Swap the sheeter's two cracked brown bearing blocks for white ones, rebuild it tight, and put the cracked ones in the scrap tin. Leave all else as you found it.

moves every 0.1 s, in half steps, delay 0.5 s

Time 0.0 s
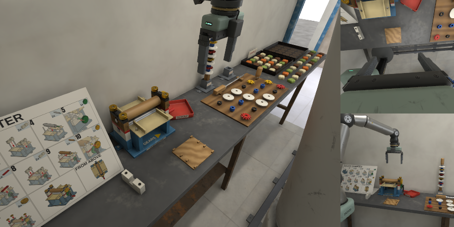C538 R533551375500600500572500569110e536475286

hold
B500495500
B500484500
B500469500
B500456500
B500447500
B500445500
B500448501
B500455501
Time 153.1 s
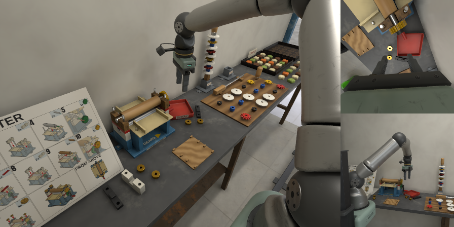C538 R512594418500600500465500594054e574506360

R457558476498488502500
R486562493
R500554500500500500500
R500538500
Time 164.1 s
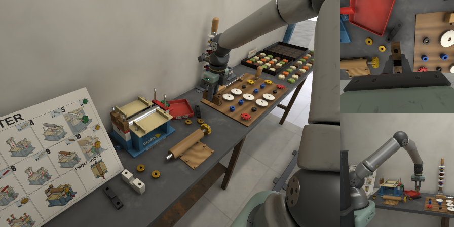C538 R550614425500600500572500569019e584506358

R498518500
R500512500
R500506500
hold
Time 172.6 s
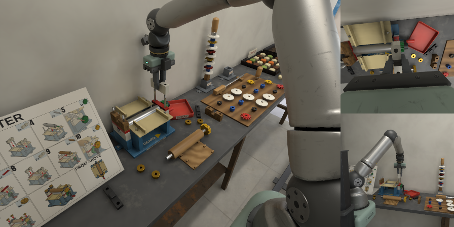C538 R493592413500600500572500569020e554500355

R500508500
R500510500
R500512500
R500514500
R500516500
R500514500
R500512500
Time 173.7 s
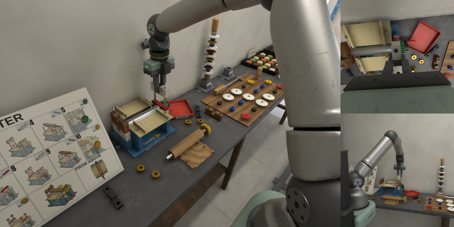C538 R493596413500600500572500569020e554502356

R500508500
R500518500
R500530500
R500538500
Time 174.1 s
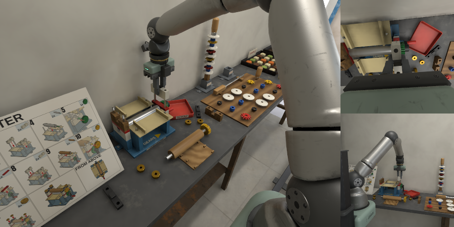C538 R493598413500600500572500569020e553502357

R500536498
R500526498
R500516500
R500512502
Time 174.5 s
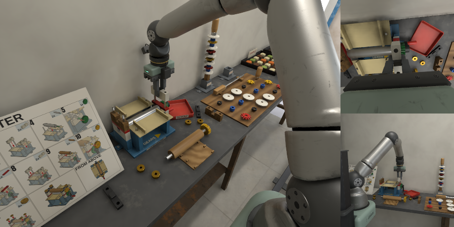C538 R493601413500600500572500569020e553503357

R500508500
R500504500
hold
hold
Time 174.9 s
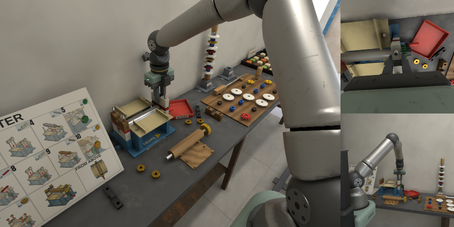C538 R493607413500600500572500569020e552506359

R500502500500498500515
hold
hold
hold
hold
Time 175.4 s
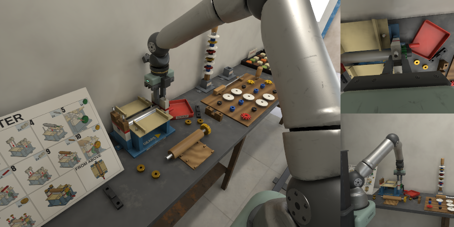C538 R493609413500600500572500569020e552506360

hold
R500492500
R500480500
R500466500e510490493
R500454500
R500440500
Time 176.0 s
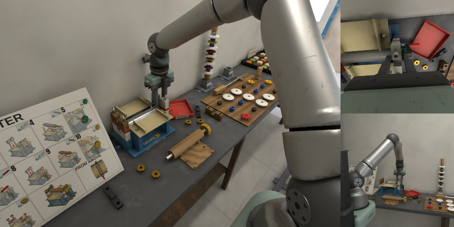C538 R493609413500600500572500570035e552506360

R494430496500500500503
R471440472
R443456445
R424472430
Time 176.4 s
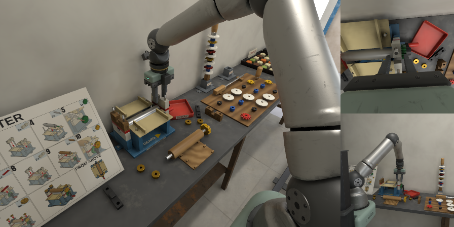C538 R493605413500600500572500570035e553505359

R420484426e463488480
R418494423e461494484
R418500423e457498484
R420512426e453504487
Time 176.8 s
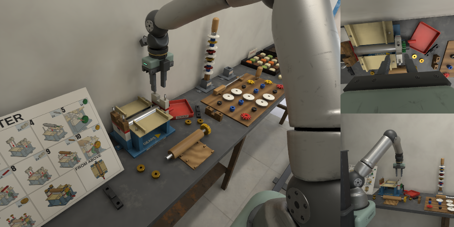C538 R488590409500600500572500570038e551498352

R430528434e454510495
R458554462
R487572487
R500568500
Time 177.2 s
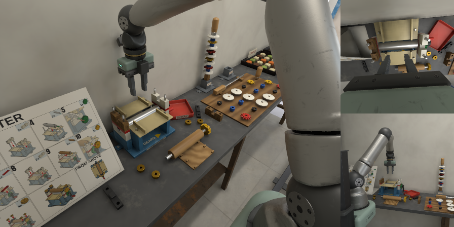C538 R473587394500600500572500570038e544496348

R502556502
R500540500
R500528500
R500516500
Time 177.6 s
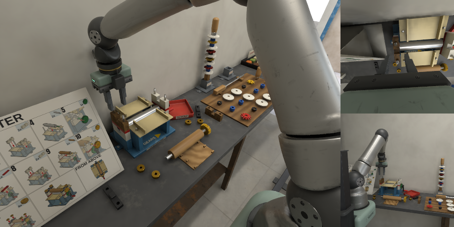C538 R459593380500600500572500570038e535498347

R500510500500502500463
hold
hold
hold
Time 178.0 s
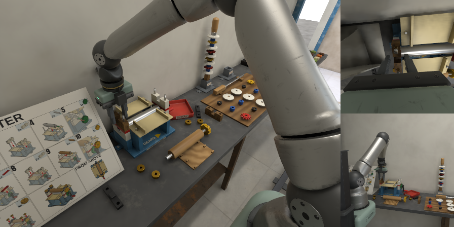C538 R459607380500600500572500570038e531503351

hold
hold
R500490500
R500478500
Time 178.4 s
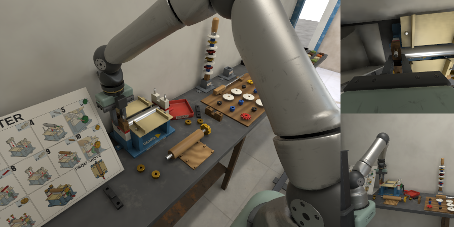C538 R459609380500600500572500569019e531504351

R500462500
R500448500
R500430500e521478485
R508420502
R545428513
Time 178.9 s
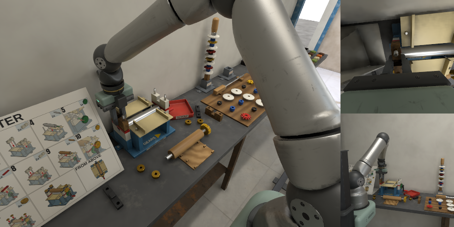C538 R459607380500600500572500569020e531504351

R583446519
R609470524
R615492526
R617506526
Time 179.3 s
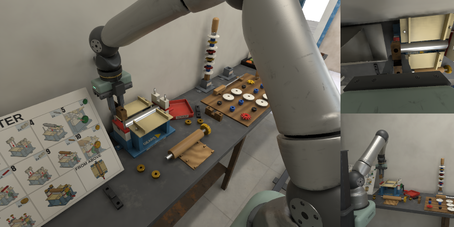C538 R459594380500600500572500569020e534499348

R619514527e563482483
R617520526
R617526528
R613532526
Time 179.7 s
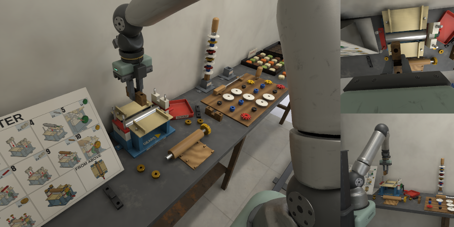C538 R478584385500600500572500569020e547490342

R611538526
R609546526
R607554524e549516515
R601564522
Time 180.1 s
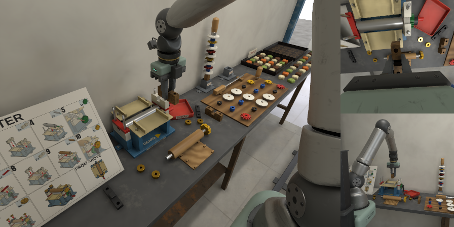C538 R504588391500600500572500569020e561486337

R591574521
R575584518
R561592513
R538588508
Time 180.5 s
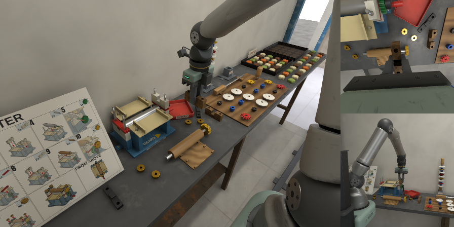C538 R532599398500600500572500569020e574487338

R518576503
R506556500
R502540500
R500528500500500500500
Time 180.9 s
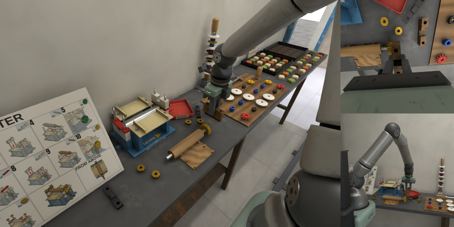C538 R548615402500600500572500569020e580492344

R500520502
R500514500
R500508500
R500504500
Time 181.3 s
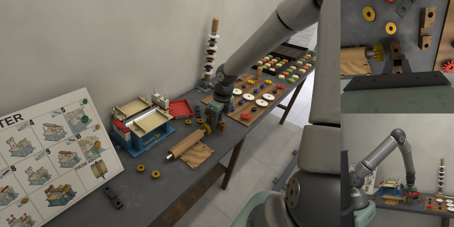C538 R552632403500600500572500569020e581502355

hold
hold
R500500500500500500515
hold
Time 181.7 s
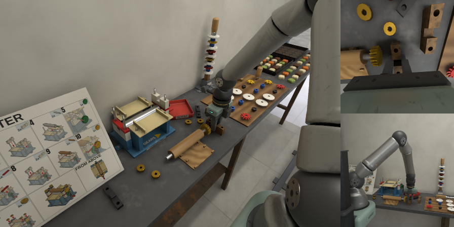C538 R552635403500600500572500569020e580504357

hold
hold
hold
hold
R500494500
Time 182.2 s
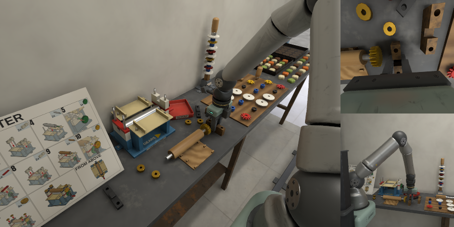C538 R552635403500600500572500569025e580504357

R500486500
R500474500e511488487
R500464500
R500454500
R494446496500498500505
R471450472500494500500
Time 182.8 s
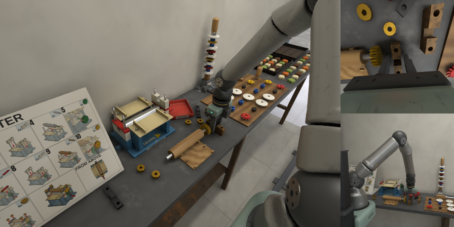C538 R552634403500600500572500569035e580504357

R445460447500488500500
R422474428500480500500
R410486419500476500500e461474474
R409494415498476500500e459480480
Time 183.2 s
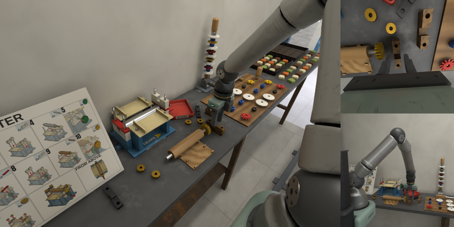C538 R552625403500600500572500569035e582499352

R409496413498476500500e451482481
R407498415500474500500e449484485
R409500415500474502500
R409502415498476502500
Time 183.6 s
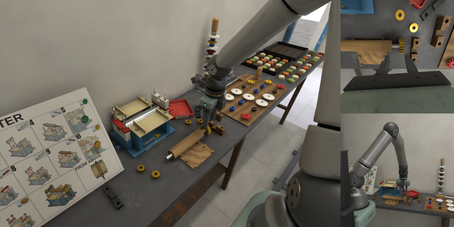C538 R538618390500600501563500577040e576491344

R407502413498476500500
R407502413500474500500
R409504415500474500500
R409504415500476500500e438512501
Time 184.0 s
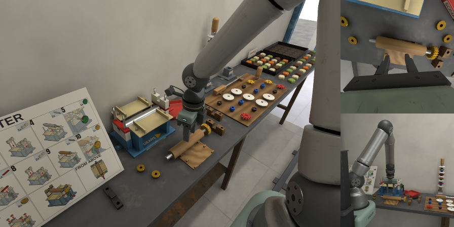C538 R518617370500600501547499588040e565487339

R409504415500476502500
R409506415498476502500
R407506415498476500500
R407506415500474500500
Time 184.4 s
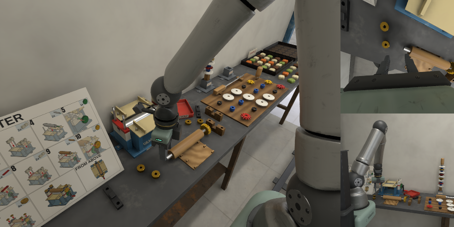C538 R497617350500600500529500596040e552486337

R409506413500474500500
R409508413500476502500e424536490
R409508415500476502500
R409506415500474500500
